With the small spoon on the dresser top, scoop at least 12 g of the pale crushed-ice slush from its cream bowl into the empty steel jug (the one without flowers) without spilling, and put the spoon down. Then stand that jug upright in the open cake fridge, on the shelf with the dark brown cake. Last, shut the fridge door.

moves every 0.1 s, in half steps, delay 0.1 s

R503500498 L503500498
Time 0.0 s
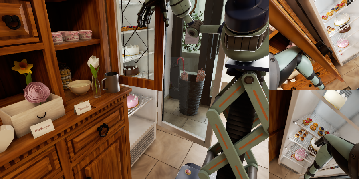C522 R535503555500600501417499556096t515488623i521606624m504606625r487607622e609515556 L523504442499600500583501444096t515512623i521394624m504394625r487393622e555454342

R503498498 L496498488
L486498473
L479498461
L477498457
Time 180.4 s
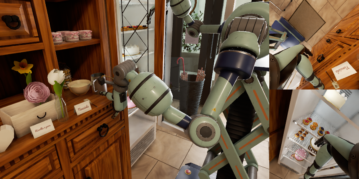C522 R536503555500600501417499556096t515488623i521606624m504606625r487607622e610515556 L469583409437544564461411524071t515512623i515395624m506457574r490460566e555581356

hold
hold
hold
hold
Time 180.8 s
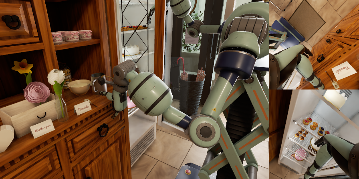C522 R536503555500600501417499556096t515488623i521606624m504606625r487607622e610515556 L469583409437544564461411524071t515512623i515395624m506457574r490460566e555581356

hold
hold
hold
hold
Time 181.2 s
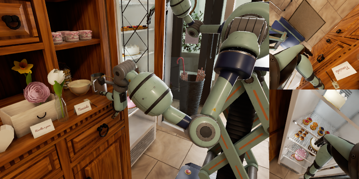C522 R536503555500600501417499556096t515488623i521606624m504606625r487607622e610515556 L469583409437544564461411524071t515512623i515395624m506457574r490460566e555581356

hold
hold
hold
hold
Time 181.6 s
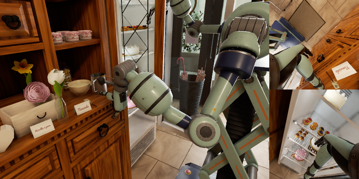C522 R536503555500600501417499556096t515488623i521606624m504606625r487607622e610515556 L469583409437544564461411524071t515512623i515395624m506457574r490460566e555581356

hold
hold
hold
hold
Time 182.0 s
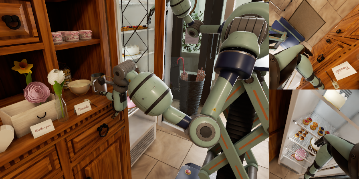C522 R536503555500600501417499556096t515488623i521606624m504606625r487607622e610515556 L469583409437544564461411524071t515512623i515395624m506457574r490460566e555581356

hold
hold
hold
hold
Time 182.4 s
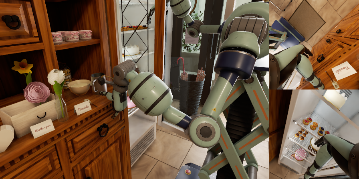C522 R536503555500600501417499556096t515488623i521606624m504606625r487607622e610515556 L469583409437544564461411524071t515512623i515395624m506457574r490460566e555581356

hold
hold
hold
hold
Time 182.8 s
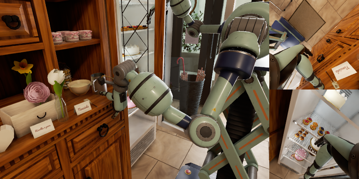C522 R536503555500600501417499556096t515488623i521606624m504606625r487607622e610515556 L469583409437544564461411524071t515512623i515395624m506457574r490460566e555581356

hold
hold
hold
hold
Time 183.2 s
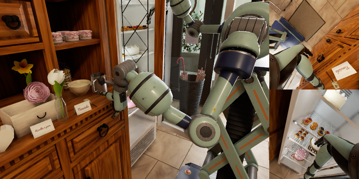C522 R536503555500600501417499556096t515488623i521606624m504606625r487607622e610515556 L469583409437544564461411524071t515512623i515395624m506457574r490460566e555581356

hold
hold
hold
Li501499500m500500503
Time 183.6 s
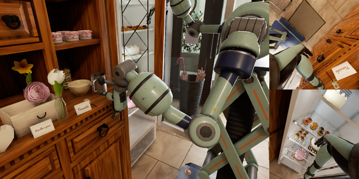C522 R536503555500600501417499556096t515488623i521606624m504606625r487607622e610515556 L469583409437544564461411524071t515512623i515395624m506457574r490460566e555581356

Li504499500m499497519
Li507500500m498476541
Li507500500m499453543
Li505500500m501450527
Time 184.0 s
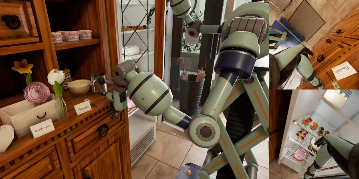C522 R536503555500600501417499556096t515488623i521606624m504606625r487607622e610515556 L469583409437544564461411524078t515512623i521395624m505444609r490460566e555581356

Lm502462508
Lm501480501
hold
hold
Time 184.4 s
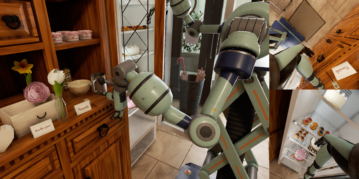C522 R536503555500600501417499556096t515488623i521606624m504606625r487607622e610515556 L469583409437544564461411524096t515512623i524394624m506395625r490460566e555581356

L503494500498504504500t500494501i500504501m500501500
L505490504491510509500i500505502m500505500
L506484505486514515500t500496501m500505500
L506478508484520519500
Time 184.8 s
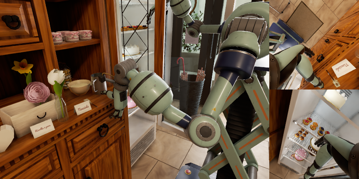C522 R536503555500600501417499556096t515488623i521606624m504606625r487607622e610515556 L470582410438545565467411530094t515507624i524398625m506397625r490460566e554580356

L507476510482522520500
L507474510481522521500
L507474510481522521500
L505474511481522521500
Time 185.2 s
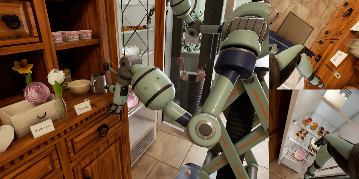C522 R536503555500600501417499556096t515488623i521606624m504606625r487607622e610515556 L471577413442545568487412547093t515507624i524399626m506399625r490460566e553577352

L505476511481522521500
L507476510481522521500
L507474510481522521500
L507474510481522521500
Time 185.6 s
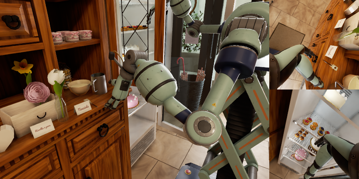C522 R536503555500600501417499556096t515488623i521606624m504606625r487607622e610515556 L472571415447547571510421560093t515507624i524399626m506399625r490460566e551573348

L507474510481524521500
L507476510482524523500
L503476515483522522500
L497476520482522520500
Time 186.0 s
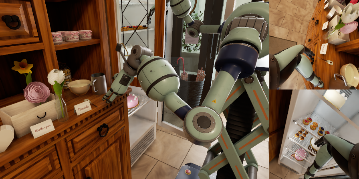C522 R536503555500600501417499556096t515488623i521606624m504606625r487607622e610515556 L473566419451549572534434567093t515507624i524399626m506399625r490460566e549568344

L489476530481522521500e457474516
L482476540481522521500e451476525
L477476543481522521500
L477476546481522521500
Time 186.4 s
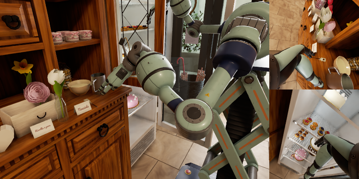C522 R536503555500600501417499556096t515488623i521606624m504606625r487607622e610515557 L469561427455553572554451569093t515507624i524399626m506399625r490460566e543563344

L478476545481522521500
L479474547482524523500
L478476548482522523500
L478476548482522520500
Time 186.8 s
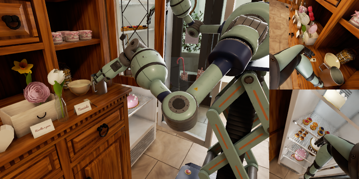C522 R536503555500600501417499556096t515488623i521606624m504606625r487607622e610515556 L464556438459557572572472563093t515507624i524399626m506399625r490460566e536560350

L477476546482522520500
L477478546482522520500
L480486544484520519500e474494546
L481496543489516515500e477498546
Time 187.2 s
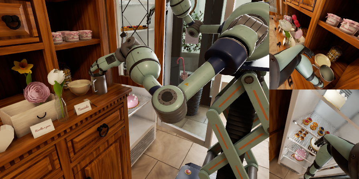C522 R536503555500600501417499556096t515488623i521606624m504606625r487607622e610515556 L458552448462561570584493553093t515507624i524399626m506399625r490460566e530558357

L482512537494508509500
L483526532
L487524524
L493518515
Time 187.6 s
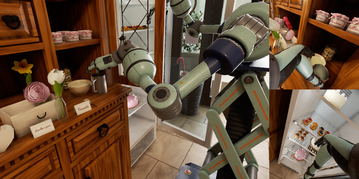C522 R536503555500600501417499556096t515488623i521606624m504606625r487607622e610515556 L454556457462562569587500549093t515507624i524399626m506399625r490460566e527559364

L500508507
hold
hold
L502498496
